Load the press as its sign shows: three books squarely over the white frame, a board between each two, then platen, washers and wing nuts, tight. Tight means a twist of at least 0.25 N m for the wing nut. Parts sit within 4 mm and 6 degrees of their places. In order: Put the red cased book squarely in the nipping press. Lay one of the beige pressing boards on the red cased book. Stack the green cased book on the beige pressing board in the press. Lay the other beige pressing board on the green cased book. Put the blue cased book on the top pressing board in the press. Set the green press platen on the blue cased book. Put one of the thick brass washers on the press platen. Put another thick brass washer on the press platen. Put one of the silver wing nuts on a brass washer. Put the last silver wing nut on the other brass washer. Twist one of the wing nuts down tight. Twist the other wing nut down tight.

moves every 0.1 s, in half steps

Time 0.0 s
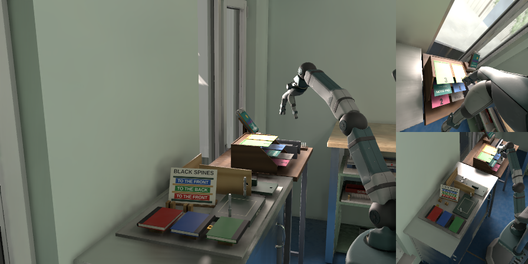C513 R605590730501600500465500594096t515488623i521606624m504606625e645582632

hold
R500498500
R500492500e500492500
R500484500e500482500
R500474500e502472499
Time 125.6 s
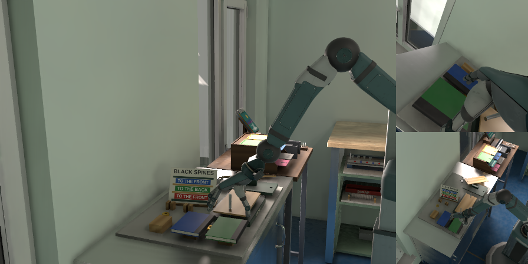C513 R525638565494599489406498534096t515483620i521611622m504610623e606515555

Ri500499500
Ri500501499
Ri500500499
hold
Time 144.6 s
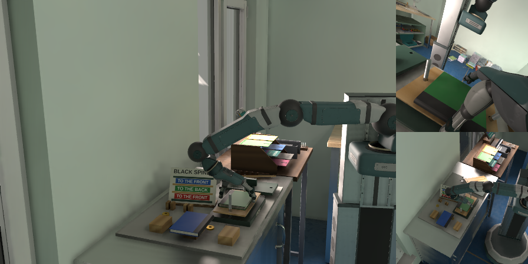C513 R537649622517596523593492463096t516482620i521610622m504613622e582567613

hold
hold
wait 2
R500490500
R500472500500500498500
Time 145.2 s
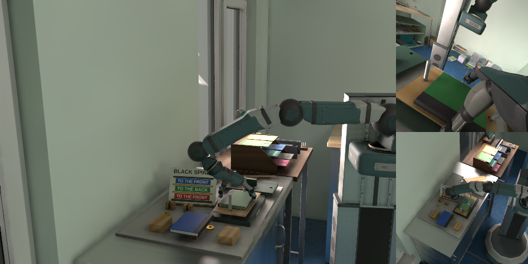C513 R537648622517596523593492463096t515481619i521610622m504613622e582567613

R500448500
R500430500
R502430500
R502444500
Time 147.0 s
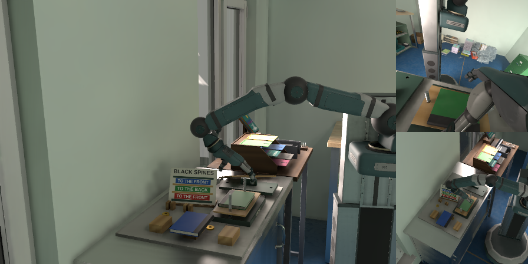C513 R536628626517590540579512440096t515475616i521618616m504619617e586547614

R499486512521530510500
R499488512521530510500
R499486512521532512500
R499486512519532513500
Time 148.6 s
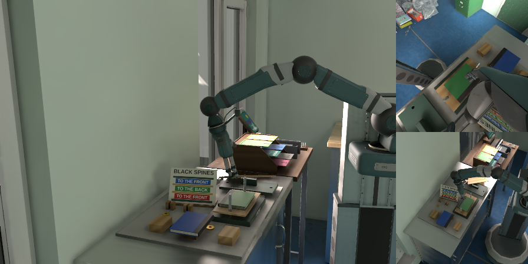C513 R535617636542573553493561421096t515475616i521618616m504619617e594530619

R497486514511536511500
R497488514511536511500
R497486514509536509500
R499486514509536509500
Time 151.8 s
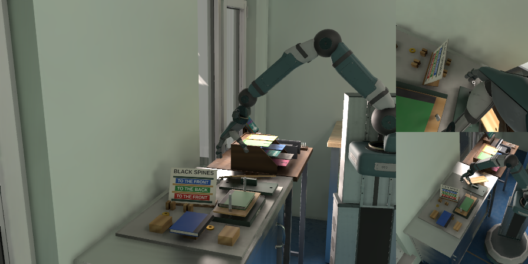C513 R534620656516594469429533562096t515475616i521618616m504619617e615509630

R500574500
R500550502
R500526502
R502510500500500500500
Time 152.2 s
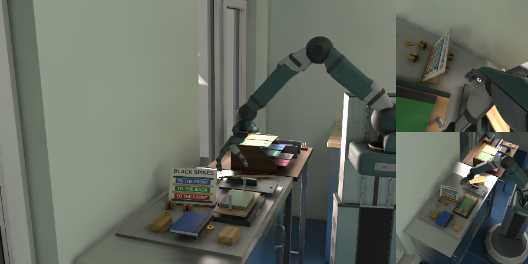C513 R534632656515594469429532562096t515475616i521618616m504619617e610514632

R502500500
hold
hold
hold
B500500496
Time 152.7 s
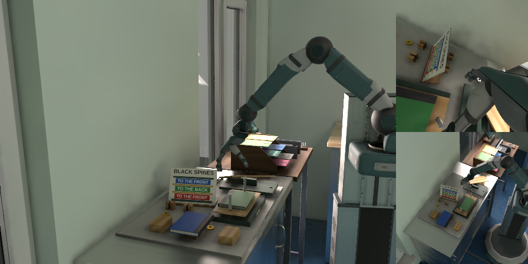C513 R534632656515594469429532562096t515475616i521618616m504619617e610514632

B499500484
B499500466
R500500502 B498500450
R500500502 B497500438
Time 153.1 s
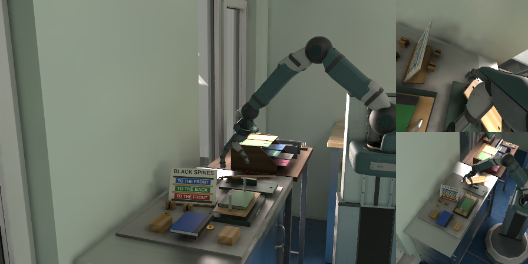C513 R539632671512594468436532569096t515475616i521618616m504619617e611514637

R500500502 B497500432
B497500432
B498500437
B498500446
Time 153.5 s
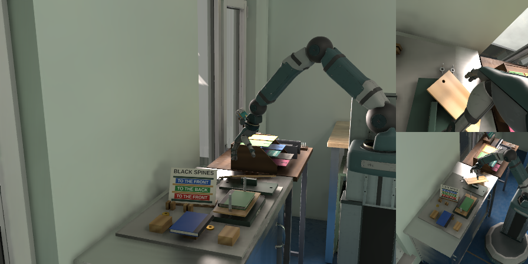C513 R550632696506594466450532580096t515475616i521618616m504619617e615514650

B499500461
R499500498 B500500479
hold
R498500496
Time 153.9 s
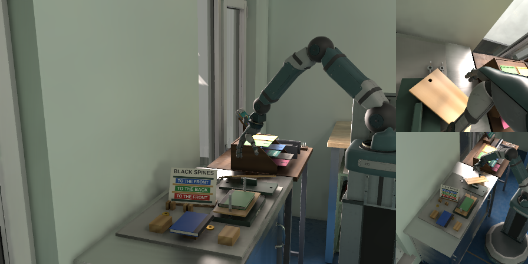C513 R554632702504594466454532583096t515475616i521618616m504619617e617514654

hold
hold
hold
hold
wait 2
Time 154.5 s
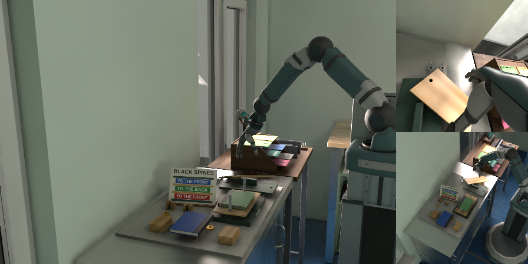C513 R554632702504594466454532583096t515475616i521618616m504619617e617514654

R501518502t500497498i500503498m500503498
R501538506500502500500
R502558510i500503498
R501566513501502502500
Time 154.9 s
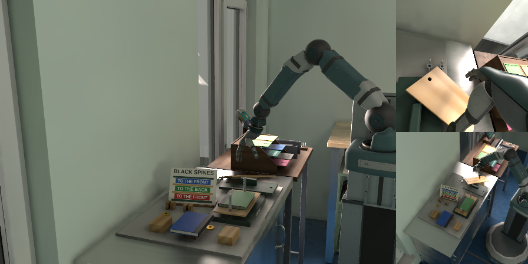C513 R554638703504594466455532583096t515472614i521621614m504622615e615518656

R501568508501502502500
R502564504501502502500
R502554495
R502544490
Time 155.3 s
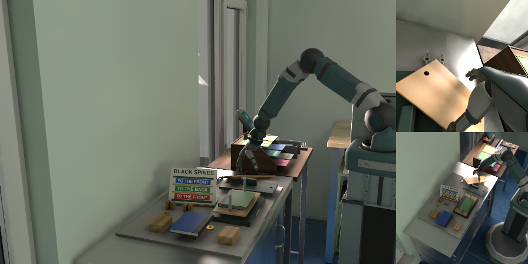C513 R554651704503594466456532584096t515472614i521622614m504622615e611526660

R501532488501498502500
R500524491
R499514494500498500500
hold
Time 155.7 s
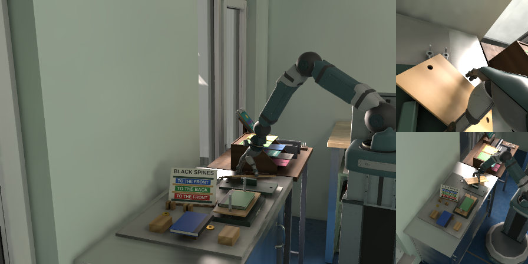C513 R554657702503594466455531583096t515472614i521622614m504622615e609529661

hold
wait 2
R500498500t500505503i500494504m500495504
hold
R501498502i500494504m500494504
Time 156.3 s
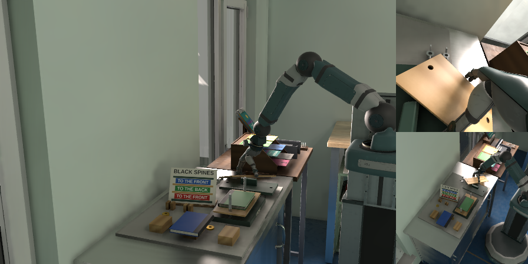C513 R554657702503594466454531583096t515475616i521618617m504619618e609528661

Ri500495503m500494503
Ri500495503m500494503
Rt500502501i500495503m500495503
Rt500503502i500501500m500496503
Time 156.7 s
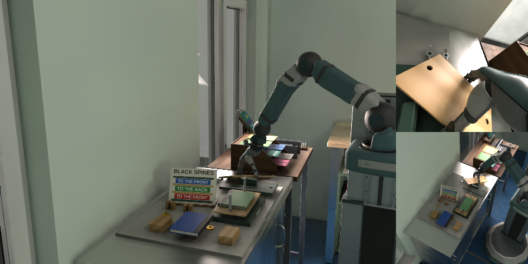C513 R554657702503594466454531583096t515478617i521613620m504612622e609528661

Rt500504503m500496503
Rt500499500m500495503
Rt500505502i500494503m500497500
Rt500513503i500489504m500495499
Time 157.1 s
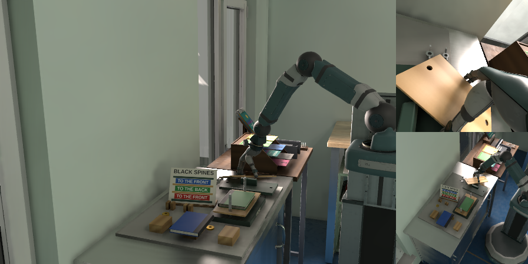C513 R554656702503594466454531583096t516478618i521614620m504610624e609528661

Rt500520506i499485505m500494500
Rm500493501
Rt499519505i499486505m500491503
Rm500491502
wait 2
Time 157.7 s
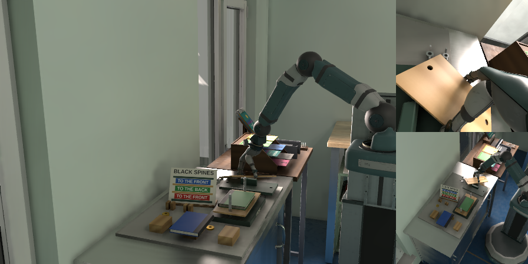C513 R554656702503594466454531583096t516481619i521612621m504611624e609528661

R500492500
R500482500
R500474500t499516504i500484505
R502472499
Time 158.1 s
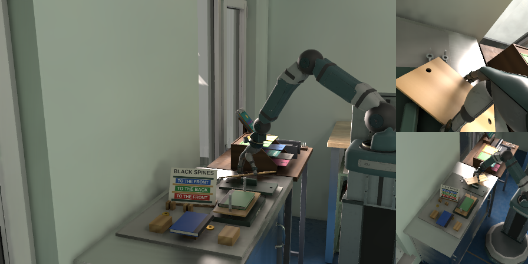C513 R554653702503594466454531583096t516482620i521612621m504611623e610526660

R502474499
R500478500
R500486500
hold
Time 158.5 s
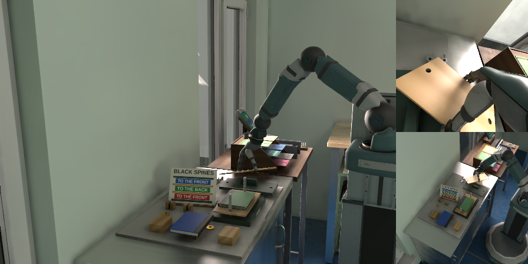C513 R555649702503594466454531583096t516482620i521612621m504611623e611523659

hold
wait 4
R499478498
R499456494500498500500t498516504m501489502
R496436471503492503500
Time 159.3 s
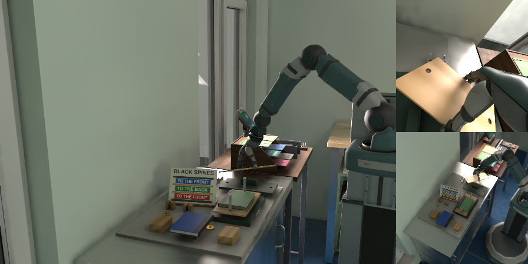C513 R554645702503594466454531583096t515482620i521612621m504611623e613521657

R492432444507484506500
R487438418510476507500
R485448399512470508500
R484454391512468508500
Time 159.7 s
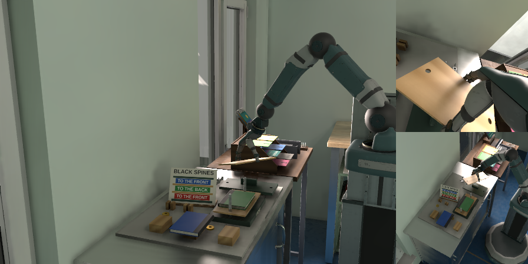C513 R552633687503596474440523577096t515481620i522612621m504611623e617509646

R482456387512468508500
R482456387510468508500
R480456388511466510500
R480456388511464510500t500516503
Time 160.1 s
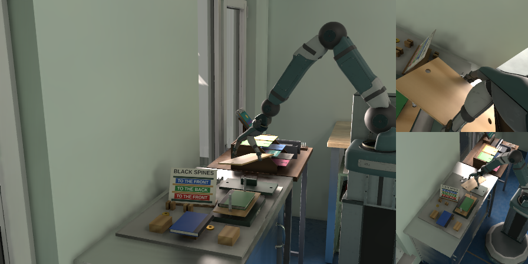C513 R549624665502599483423512562096t515481620i522612621m504611624e622501633

R482458387511464510500
R484466387511466510500
R484482391509466511500
R486524416506474508500
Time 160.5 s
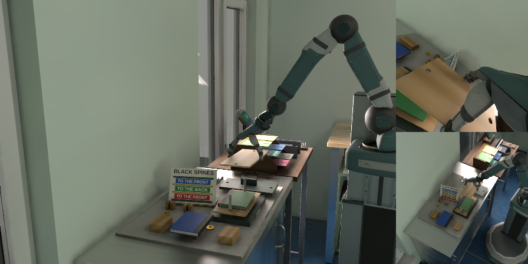C513 R546617644497600492409501541096t516482620i522612621m504612624e628496623

R490562448504484505500
R494570476
R498554490
R500528496t499514504i499483505m500488502
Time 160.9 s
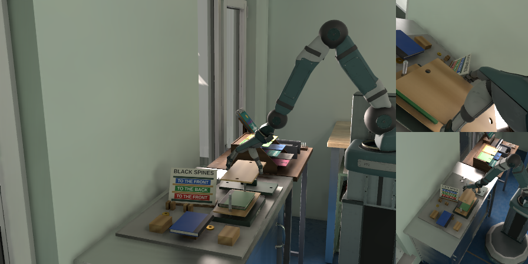C513 R545629638496600493406499535096t516482620i522612621m504612624e618501623

hold
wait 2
Ri499486504m501491501
hold
hold
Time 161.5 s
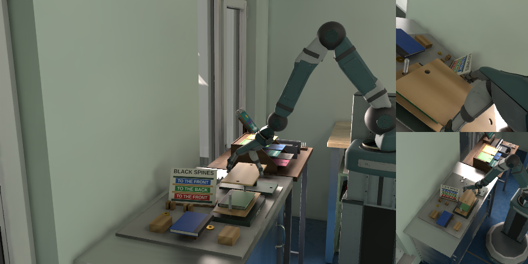C513 R545630637496600493406498535096t515481619i521610622m504610624e617502624

B504500501
B516500502
B531500502
B539500502
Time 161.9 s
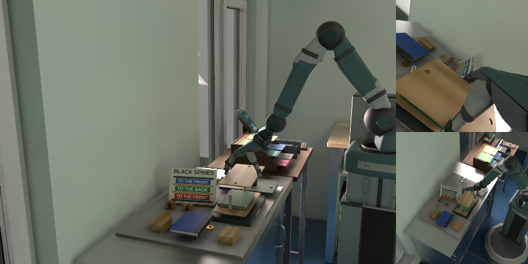C513 R541630629496600493406498534096t515481619i521611622m504610624e614502618

B536500501
B521500501
hold
hold
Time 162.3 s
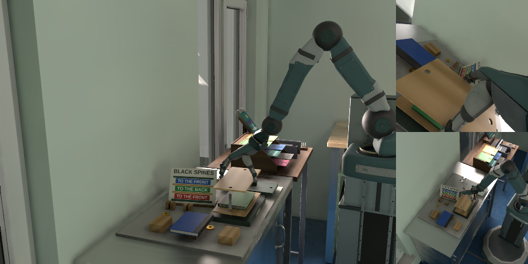C513 R537630622496600493406498534096t515481619i521611622m504610624e610502609

hold
hold
hold
hold
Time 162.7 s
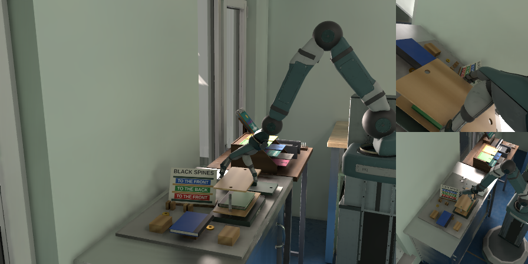C513 R537630622496600493406498534096t515481619i521611622m504610624e610502609

hold
hold
hold
hold
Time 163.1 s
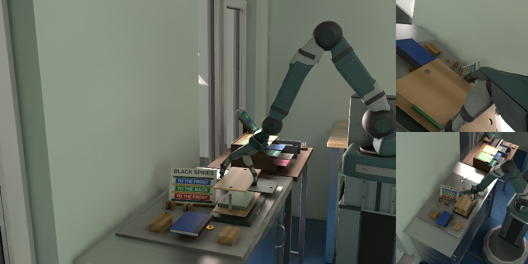C513 R537630622496600493406498534096t515481619i521611622m504610624e610502609

hold
R498508501498502501500
R498518501499502503500
R498522501499502503500
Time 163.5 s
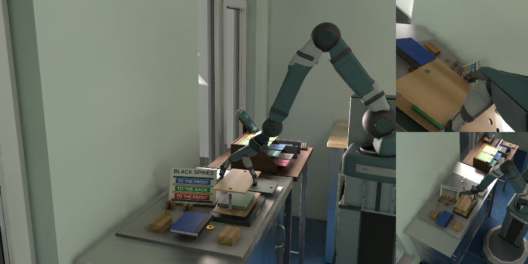C513 R537632622495600493406498535096t515481619i521611622m504610624e609503610

R498520501
R500510500
hold
Rt500515504m500490502
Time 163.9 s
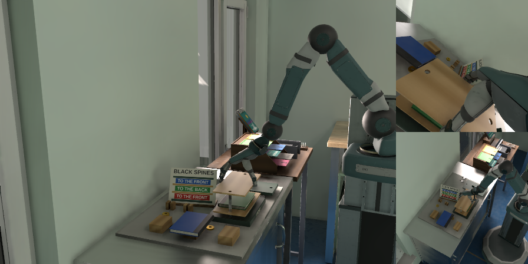C513 R537634622494600492406497535096t515481619i521611622m504610624e606504610

hold
R500500500
hold
hold
hold
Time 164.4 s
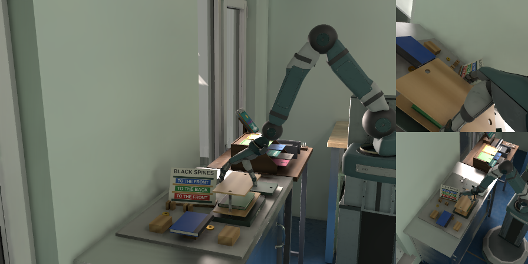C513 R537634622494600492406497535096t516480619i521611622m504610624e606504610

R500506500
R500512500
R501516502
R499514503
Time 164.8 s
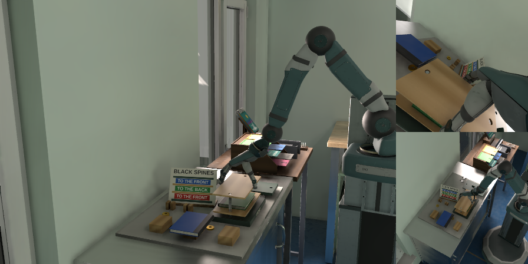C513 R537637622495600492406498535096t516481619i521610622m504610624e605505611

hold
R500502500
hold
hold
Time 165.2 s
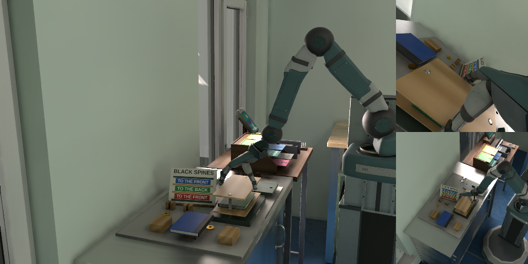C513 R537638623494600492406497535096t516481619i521610622m504610624e604506611

hold
R500518500
R500536500
R500544500
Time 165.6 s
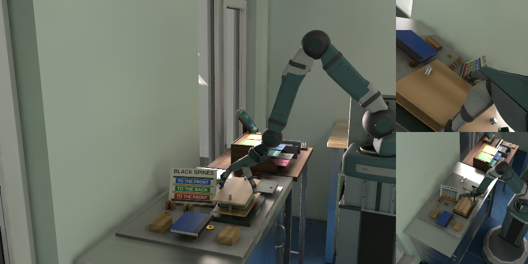C513 R537642623495600492406498535096t516481619i521610622m504610624e601509612

R500538500
R501530502t498515503i499485504m501490501
R501522502
R501512502
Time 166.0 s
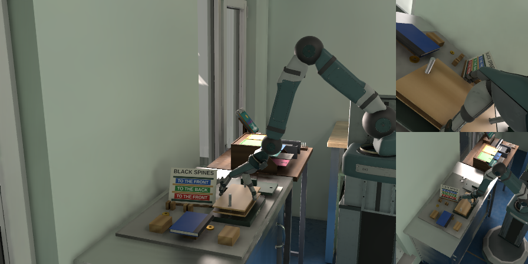C513 R537648623495600492406498535096t515482620i521611621m504611624e596513613

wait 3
Rt499510503i499488504m500491502
Rt500503501i500496502m500497501
Rt500499499i500501499m500501499
Rt500497498i500503498m500503498
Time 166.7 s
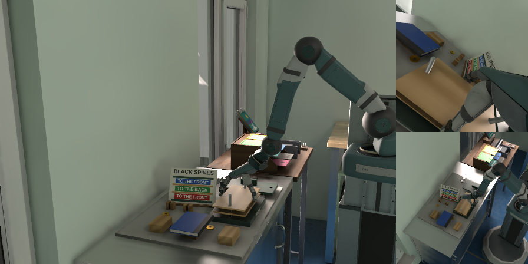C513 R537648623495600493406497535096t516481619i521612621m504612624e596514613

Rt506495497i500505497m500505497
Rt499494496i500506495m500508494
R500500500t497497498i500504497m500505496
Rt496500500i500501499
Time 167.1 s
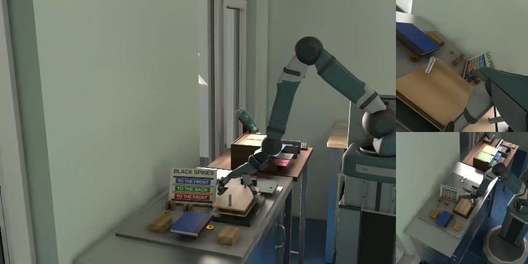C513 R537648623494600493406497535096t516475616i521618617m504619619e596514613

R499498498t499501501m500499500
R500486500
R500470500
R502452499
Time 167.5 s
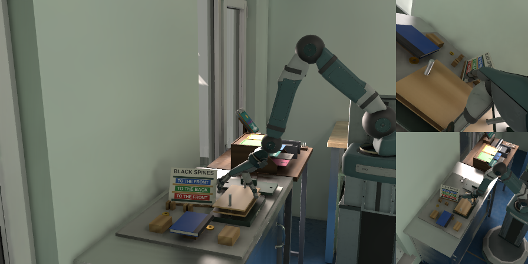C513 R537646623494600493406497535096t515476617i521618617m504618618e598512612

R502442499
R502436499
R500438500
R500450500
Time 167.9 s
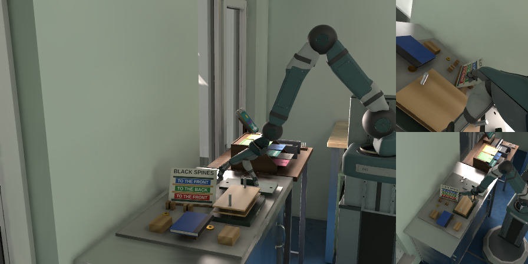C513 R537633623494600493406497535096t515476617i521618617m504618618e607504610

R500464500
R500482500
hold
hold
hold
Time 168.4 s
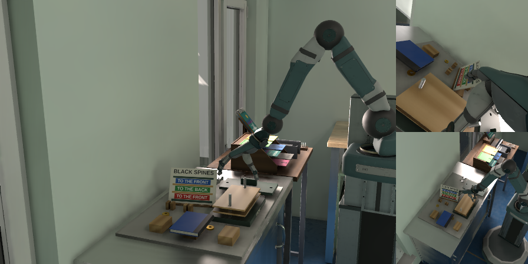C513 R537628623494600492406497535096t515476617i521618617m504618618e611501609

R500500500
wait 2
B504500500
B514500501
B530500503
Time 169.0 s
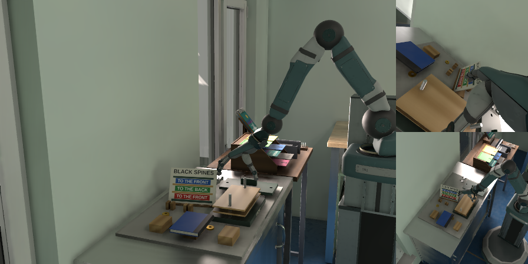C513 R536628620494600492406497535096t515476617i521618617m504618618e610501607

B544500505
B555500506
B559500507
B559501508
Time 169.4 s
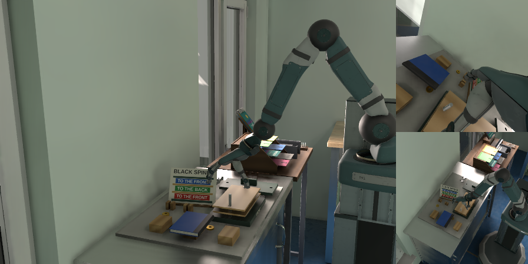C513 R525629597495600492406497534096t515476617i521618617m504618618e601501588

R500500500 B554501507
B544500504
B530500501
B514500501
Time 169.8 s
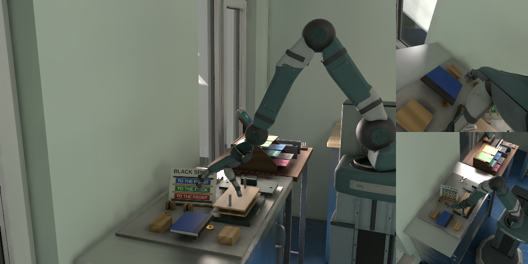C513 R517629581495600493405498532096t515476617i521618617m504618618e592501571

hold
hold
hold
hold
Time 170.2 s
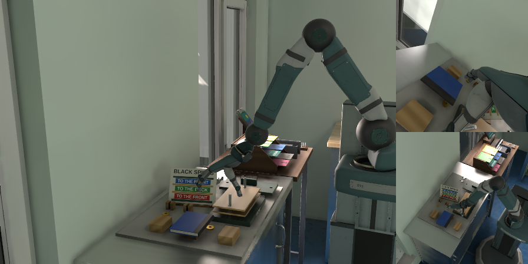C513 R518629581495600492405497532096t515476617i521618617m504618618e592501570

hold
hold
hold
hold
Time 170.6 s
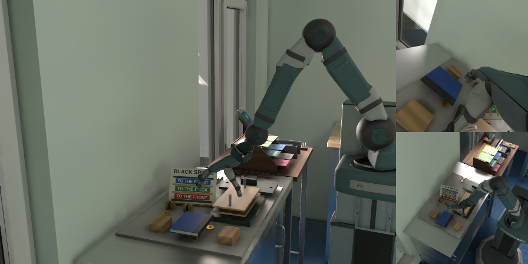C513 R518629581495600492405497532096t515476617i521618617m504618618e592501570

hold
R483504496498500501500t500505503i500494504m500494504
R463510493
R437518489494502502500i500493504
